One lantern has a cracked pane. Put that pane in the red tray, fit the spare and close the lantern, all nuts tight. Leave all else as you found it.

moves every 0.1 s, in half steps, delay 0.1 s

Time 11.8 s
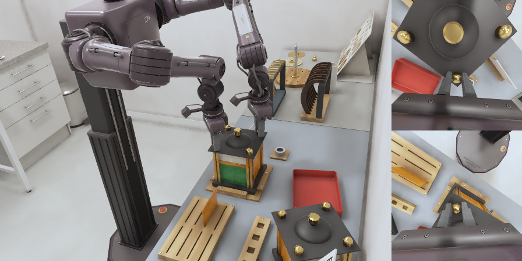C531 R495676505499600500468500595021e462574449 L535676521500600500467500595021e523568584

R499498502501384498500e506468513 L499498502500386500500
R499498502500384500500 L499498502500384500500
R499498502498384499500 L499498502500384500500
R499498502498384499500e510472519 L499498504500384500500
R499498502501384498500 L499498504498384499500e502514505
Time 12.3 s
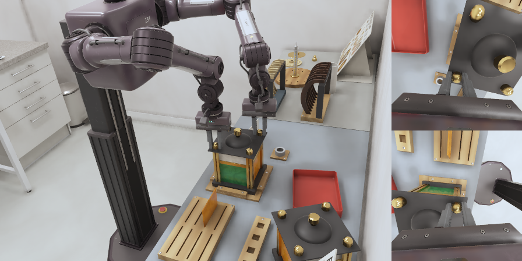C531 R495676506499600500401499513021e464566453 L535676521500600500401500513021e525577588

R499498502501384498500 L499498504500384500500e501508498
R499498502499386497500e503488510 L499498504500384500500e498500493
R499498502499386497500e506478519 L499498504500384500500e500502496
R499498502500384500500e506478517 L499498504500386500500e500500496
R501498503500384500500e501498503 L499498504500386500500e498500493
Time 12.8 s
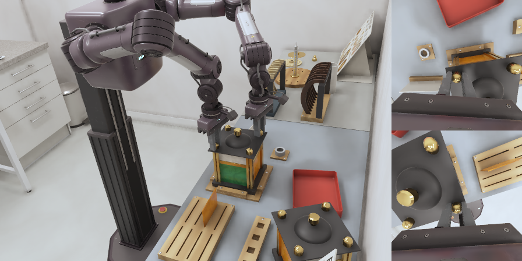C531 R495676505500600500445500416021e465558458 L535676521500600500446500416021e525579589

R501498503500384500500 L499498504500384500500e502502494
R501498503501384498500e500502500 L499498504500384500500e498500495
R501498503501384498500e498508493 L499498504500384500500e498500493
R501498503501384498500e501504498 L499498502500384500500e500500494
R501498503500386500500e501504498 L499498502500384500500e498498493
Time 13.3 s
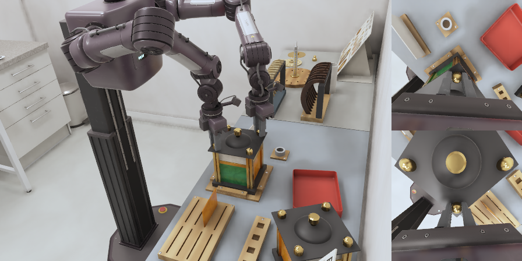C531 R495676505500600500552500414021e466557458 L535676521500600500552500415021e525579589

R501498503500386500500e501500503 L499498504500384500500e500504496
R501498503501384498500e500502500 L499498504500384500500e500502496
R501498503501384498500e500500500 L499498504499386502500e500502496
R501498503500384500500e501504498 L499498502500386500500e500500496
R501498503500384500500 L499498502500384500500e500504494
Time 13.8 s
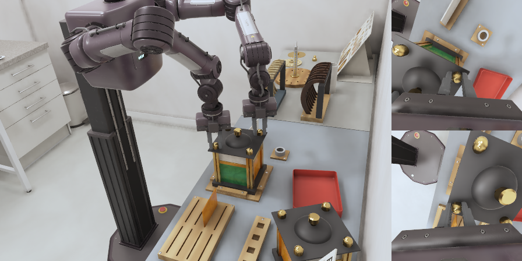C531 R495676505500600500600500498021e466557459 L535676521500600500600500498021e525579589

R501498503501392498510 L499498502500392500510e500504494
R499498502501434498508 L499498502500434500508
L499498502500478500500
R499498502500498500500 L499498502500496500500
hold
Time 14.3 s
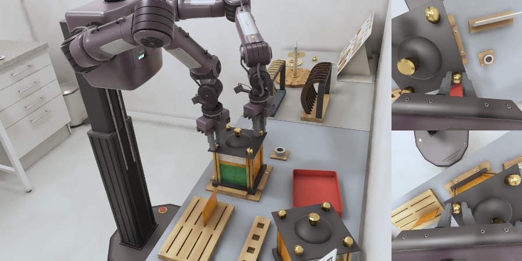C531 R495676505500600501575500566022e466554461 L535676521500600500575500567022e525580589

hold
hold
hold
L497498501
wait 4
R497500501500550500500 L497498501500550500500e497486490
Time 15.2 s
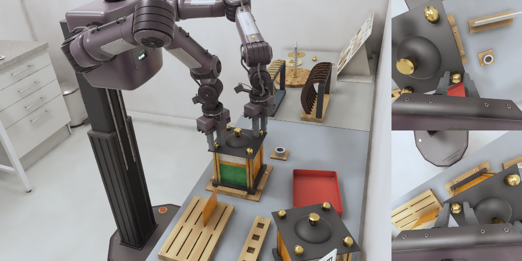C531 R496676506500600501575500566029e466554461 L536676521500600500575500567029e525580589

R497500501500600500500 L497498501500600500500
R498498499500614500500 L497498501500614500500e498470489
R498498499500614500500 L496498500500616500500
R497500501500614500500 L497498501500616500500
R497500501500616500500 L499498502500616500500e493470485
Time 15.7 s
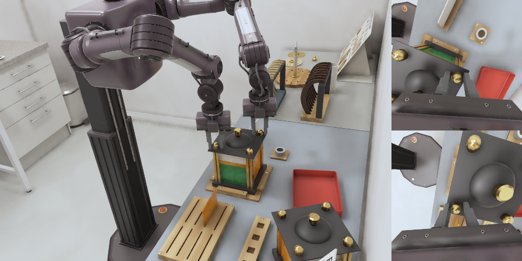C531 R496676505500600501598500479029e465560456 L535676521500600500598500479029e525573587

R498498499500616500500 L497498501500616500500
R497498501500616500500 L497498501500614500500e489468479
R497500501500616500500e498526493 L497498501498614499500
R497500501499616502500 L497498501498616499500e494488487
R499498502500616500500 L497498501500616500500e498502493
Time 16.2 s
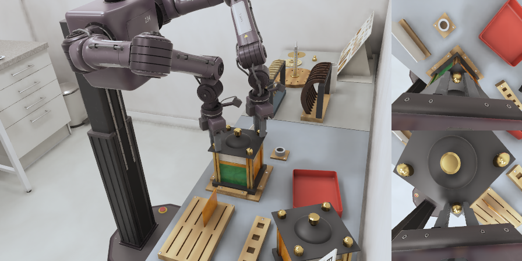C531 R495676505500600500523500403029e463569451 L535676521500600500524500403029e522564582

R499498502500616500500 L499500502500616500500e500506496
R497498501500614500500 L499498502500616500500e499500497
R497500501500616500500 L497498501500616500500e501506498
R497500501500616500500 L497498501498616499500e501506498
R497500501499616502500 L499500504500614500500e501506498
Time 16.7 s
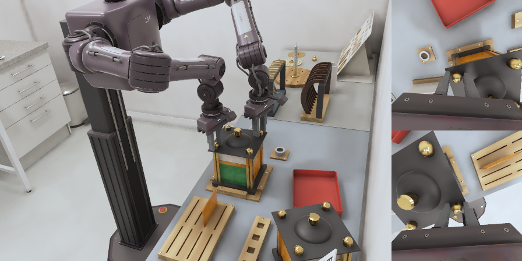C531 R495676505500600500422500437029e461577448 L535676521500600500423500437029e522564582

R497498501500616500500e502506501 L499498502500614500500
R499498502500616500500e501500503 L497498501500616500500e497500490
R499498502500614500500e501502503 L497498501498616499500e502508501
R497500501500616500500e501500503 L497500501500616500500e501506498
R497498501500616500500e500502500 L499498502500616500500e501506498
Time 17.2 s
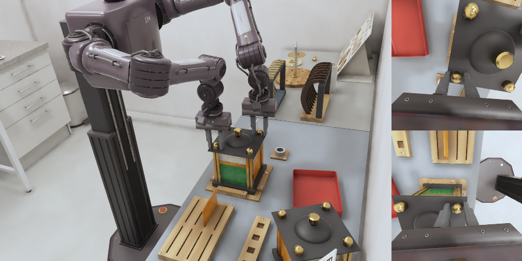C531 R495676505500600500409500542029e461579447 L535676521500600500409500542029e522563582

R497498501500614500500e501496503 L499498502500616500500e498498495
R497500501500614500500 L499500502500614500500
R499498502500608500481e497516497 L497498501500606500481
R497498501502568501500 L497498501500566500500
L497498501500522500500
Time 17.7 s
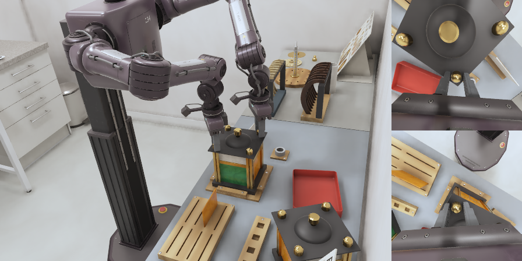C531 R495676506500600500485500599029e460581447 L536676521500600500484500599029e520560579

R499500502500502500500
hold
hold
R499500502500492500500 L499500504500492500500
R499500502498450499500 L499498502500450500500
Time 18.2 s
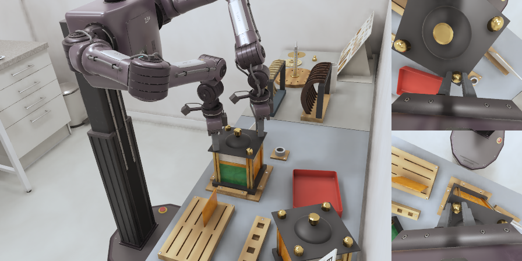C531 R495676505500600500494500600021e460581447 L535676521500600500493500600021e520559579

R499500502498406499500e511478506 L499498502500406500500
R499500502500388500500 L499498502500388500500
R499500502500384500500 L499498502500384500500
R499500502501384498500e507470509 L499498502500384500500
R499500502501384498500 L499498502500384500500
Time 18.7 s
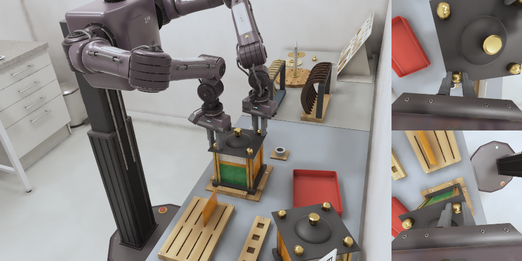C531 R495676505499600500423500564021e461577448 L535676521500600500422500563021e523566583

R499500502498384499500 L499498502500384500500
R499500502498384499500 L499498502500386500500
R499500502500384500500e508470514 L499498502498384499500
R499500502501384498500 L499498502500384500500
R499500502501384498500 L499498502500384500500
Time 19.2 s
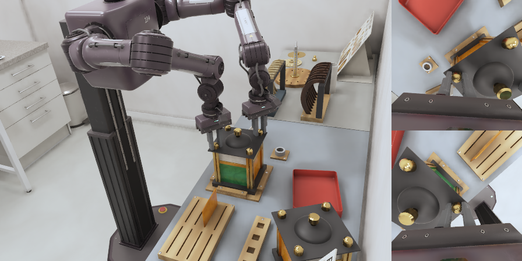C531 R495676505499600500414499448021e463568452 L535676521500600500415500448021e525575588

R499500502500384500500e508470518 L499498502500384500500e500510500
R499500502500384500500 L499498502500384500500e502502494
R499500502501384498500 L499498502500384500500e499502497
R499500502501384498500 L499498502500384500500e499502497
R499500502500384500500e505484515 L499498502501386498500e500500496
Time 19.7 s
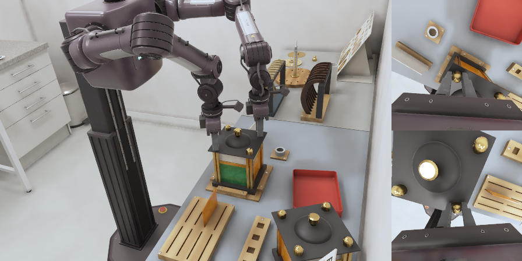C531 R495676505500600500509500400021e465560456 L535676521500600500510500401021e525579589

R499500502498384499500e502496505 L499498502500386500500e498496493
R500500500501386498500e500502500 L499498504500384500500e501502496
R499500502501384498500e501498503 L499498504500384500500e500500496
R500500500498384499500e501502498 L499498504502384501500e498502493
R500500500498384499500e501504498 L499498504502384501500e498502493
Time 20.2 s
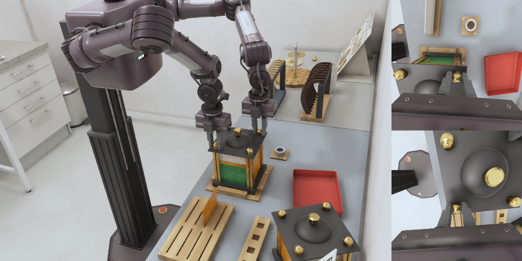C531 R495676505500600500594500465021e465556459 L535676521500600500594500465021e525579589

R500500500500384500500e500500500 L499498504500384500500e498500495
R500500500500384500500 L499498504500386500500e502500494
R500500500500392500510 L499498504500392500510e500496496
R500500500499434497508 L499498504500434500508
hold
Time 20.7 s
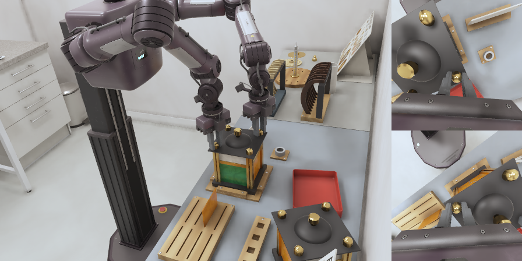C531 R495676505500600500578500563021e466554461 L535676521500600500577500564021e525579589

R500500500500498500500 L499498504502498501500
hold
R497498501
hold
hold
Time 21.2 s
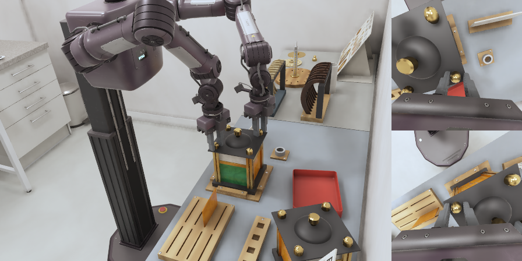C531 R496676505500600500575500566029e466553462 L536676521500600501575500566029e525579589

hold
hold
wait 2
R497500501500550500500 L497500501500550500500e499486491
R497500501500600500500 L497500501500598500500
R498500499500614500500 L498498499498614499500
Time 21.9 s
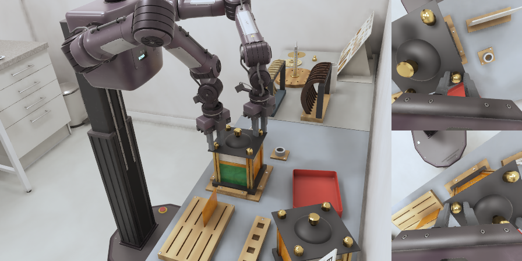C531 R495676505500600500579500561029e466554461 L535676521500600500579500562029e525577588

R498498499500614500500 L498498499498616499500e494468483
R497498501500616500500 L497498501500616500500
R497500501500616500500 L497498501500616500500
R497500501500616500500 L497498501500614500500
R499498502500616500500 L497498501500614500500e488468476
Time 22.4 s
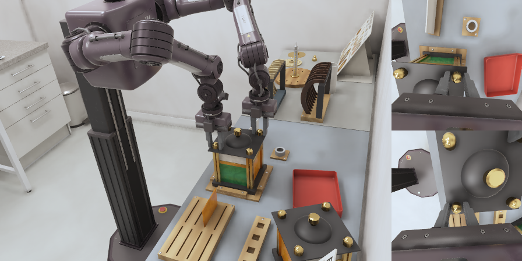C531 R495676505500600500585500448029e464564453 L535676521500600500585500448029e524569585

R499498502500614500500e497526490 L497498501500616500500e491480484
R497500501500614500500 L497498501500616500500e498496495
R497500501500616500500 L499500502498614499500
R497500501500616500500 L499498502498616499500e498496495
R497498501499616502500 L497498501500616500500e501508498
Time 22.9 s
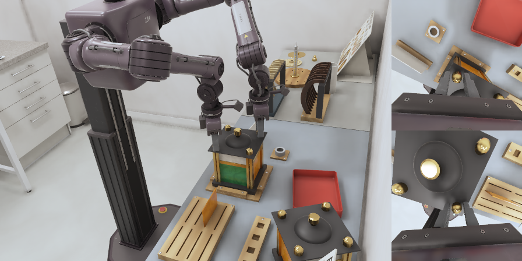C531 R495676505500600500490501401029e462572449 L535676521500600500491500400029e522563582

R500498500499616502500 L497500501500616500500e500506496
R499500502500616500500 L499498502500616500500e501506498
R497500501500616500500 L499498502498616499500e501504498
R497498501500616500500e502506501 L497500501498614499500e500504496
R497498501500616500500e503498503 L497498501501616498500e500504496
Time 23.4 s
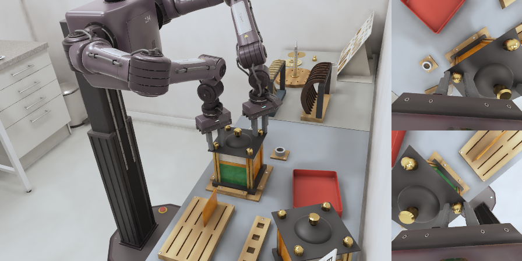C531 R496676505500600500410500456029e460579447 L536676521500600500411500455029e522564582

R497498501500616500500e501506503 L497498501500616500500e498498495
R497500501499616502500e503500503 L497498501500616500500e500504496
R499500502500616500500 L499498502500616500500e501506498
R499498502500616500500e504498501 L499500502500616500500
R497498501500616500500e502496501 L497498501500616500500
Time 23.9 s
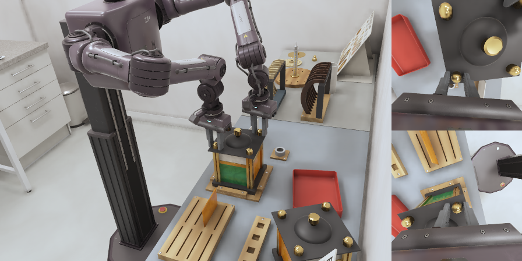C531 R496676505500600500428500570029e460580447 L535676521500600500428500569029e522563582

R497498501500606500481 L497498501500608500481
R497498501500566500500 L497498501500566500500
hold
L499498504500502500500
R499500502500500500500
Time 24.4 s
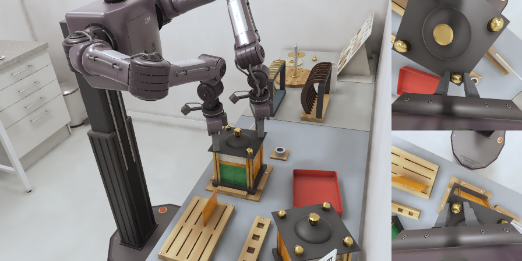C531 R495676505500600500494500600023e460581447 L535676521500600500494500600028e519558578

hold
R497500501500492500500 L499498502500492500500
R497500501500450500500e505486504 L499498502500450500500
R497500501500406500500 L499498502500406500500
R497500501500388500500 L499498502500388500500e522552527
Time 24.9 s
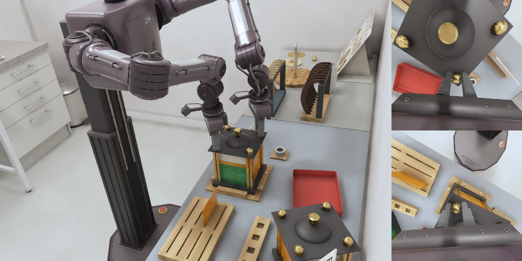C531 R495676505500600500478500597021e461580447 L535676521500600500477500597021e520559579

R497500501500384500500 L499498502500384500500
R500500500500384500500 L499498504500384500500
R498500499498384499500e507472509 L499498504500384500500
R500500500499384497500 L499498504500384500500
R500500500498384499500e508470514 L499498504500384500500e505524504
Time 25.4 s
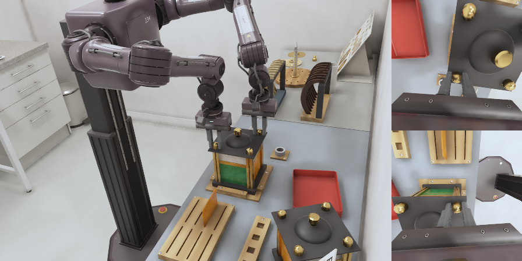C531 R495676506500600500403500524021e462573449 L535676521500600500403500523021e524571586

R500500500498386499500 L499498504500384500500
R500500500498386499500e509470516 L499498504500386500500
R500500500501384498500 L499498504500386500500
R500500500501384498500e506470517 L499498504500384500500e500518500
R500500500499384497500 L499498504500384500500e500500496
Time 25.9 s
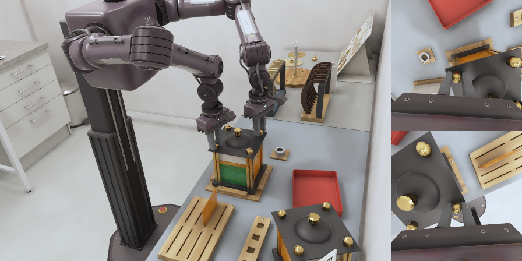C531 R495676506499600500436500423021e464565453 L535676521500600500436500423021e525579589

R500500500499384497500 L499498504500384500500e500498494
R500500500498384499500e504484512 L499498504499384502500e498500495
R500498500498384499500 L499498504499384502500e501498496
R500498500500384500500e504488512 L499498504500386500500e500504496
R499500502500384500500e503502503 L499498502502386501500e498500493
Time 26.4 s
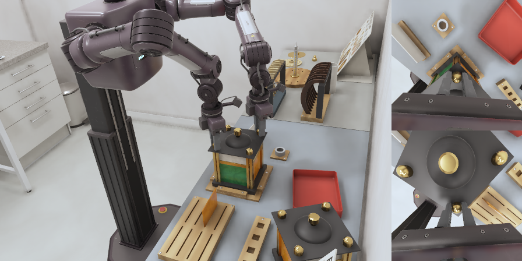C531 R495676505500600500531500405021e465557458 L535676521500600500532500405021e525579589

R499498502499384497500e501504498 L499498502502384501500e499496491
R499498502501384498500e500500500 L499498502502384501500e500500494
R499500502500384500500e500502500 L499498502500384500500e499498491
R499500502500386500500e502498505 L499498502500386500500e500502496
R499500502500386500500e502496505 L499498502500386500500e498500493
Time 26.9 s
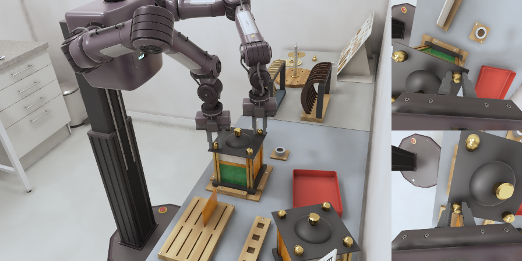C531 R495676505500600500599500487021e465557458 L535676521500600500599500488021e525578589

R499500502498392499510e507478522 L499498502500392500510
R499500502498434499508 L499498502500434500508
R499500502500478500500 L499498502500478500500
hold
hold
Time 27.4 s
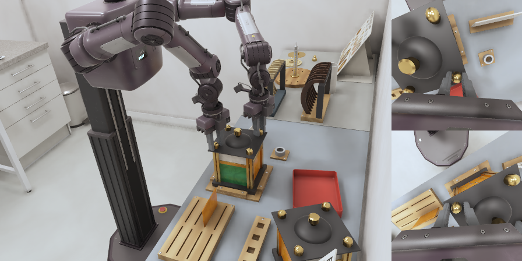C531 R495676505500600500575500566030e466553462 L535676521500600500575500567021e525580589

R497498501
hold
hold
hold
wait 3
L498500499
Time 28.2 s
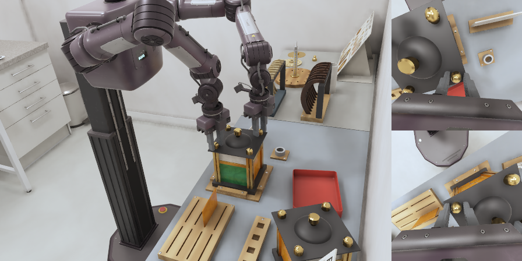C531 R496676505500600500575500566029e466553462 L536676521500600500575500567029e525580589

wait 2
L497498501
hold
R497498501500526500500 L497498501500526500500
R497498501500574500500 L497498501500574500500e500480489
R498500499500606500500 L497498501500606500500
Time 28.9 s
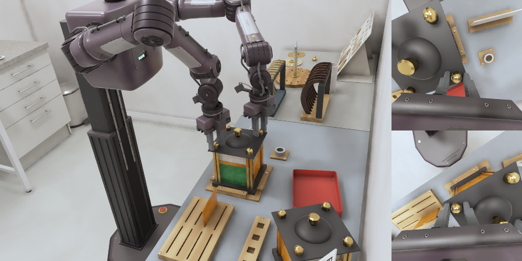C531 R495676506500600500581500559029e466553461 L536676521500600500580500560029e525580589

R498500499500614500500 L498498499501614498500
R498498499500614500500 L497498501501616498500e495470485
R497498501500616500500e496526483 L497498501500616500500
R497500503500616500500 L497498501500616500500
R497500501500616500500 L497498501500616500500
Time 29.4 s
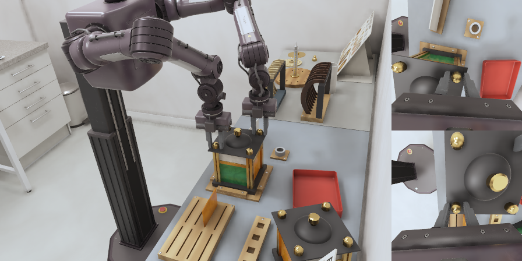C531 R495676505500600501590500457029e464562454 L535676521500600500591500458029e524571585

R497500501500616500500 L499498502500616500500e489468479
R500498500500614500500 L499498502500614500500
R500498500500616500500 L497498501500614500500e493484489
R497498501500616500500 L497498501500616500500e500504496
R497500501499616502500 L499500502500616500500e501506498
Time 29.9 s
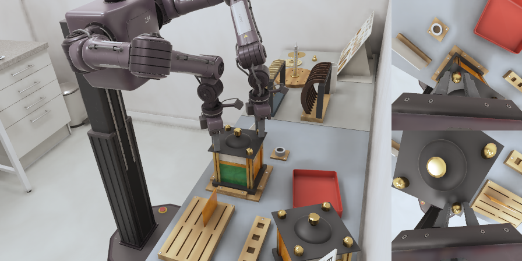C531 R496676505500600500512500401029e462571450 L536676521500600500513500401029e522563582

R499500502499616502500 L499500504500616500500e500504496
R499498502500616500500 L497498501500616500500e500500500
R497498501500614500500 L497498501498616499500e501506498
R496500500500614500500 L497498501500614500500e502508501
R497500501500616500500e502508501 L497498501500616500500
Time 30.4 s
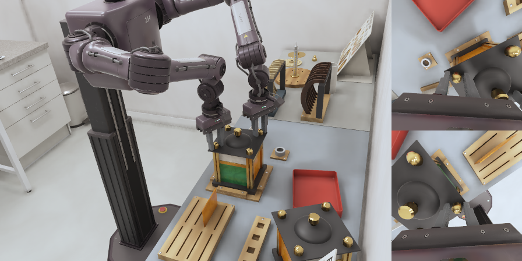C531 R496676505500600500411500455029e461578448 L536676521500600500411500455029e522563582

R499498502500616500500e505496504 L499498502500616500500e496494492
R499498504500616500500e505498504 L499498502500616500500e500504496
R499498504500616500500e503498503 L497500501500614500500e501512496
R497498501500616500500 L497500501500614500500
R497498501500616500500e502502501 L497498501500616500500
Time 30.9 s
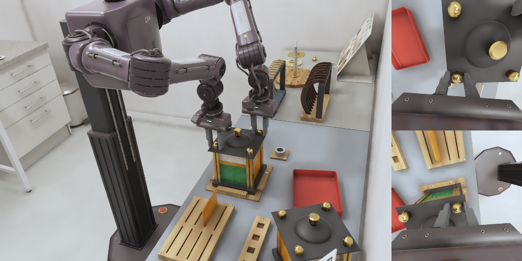C531 R496676506500600500421500561029e461579448 L535676521500600500421500561029e522563582

R498500499502616501500e504496501 L497498501500616500500
R498500499502588501481 L497498501500588500481
R497498501500540500500 L497498501500542500500
L499498502
R499500504500500500500
